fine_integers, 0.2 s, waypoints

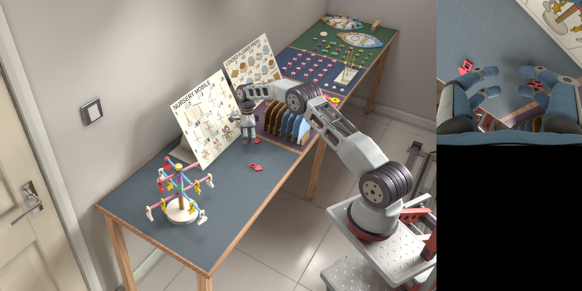R 371 -691 830, 5 23 -97, -35 -90 -24, 30, tips 19 -23 131, 18 23 131, -18 22 130, -18 -22 130. Base. Camera 1164 559 2047, -34 -68 -64, -89 45 0
37059,-69122,83027,-28508,5308,-74,2961,1893,-2288,13076,1842,2274,13113,-1842,2226,13045,-1842,-2247,13018,0,0,0

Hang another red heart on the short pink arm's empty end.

31957,-73052,82027,-29465,8084,3576,2956,1891,-2283,13077,1842,2201,13107,-1842,2234,13037,-1842,-2256,13010,-11,12,3
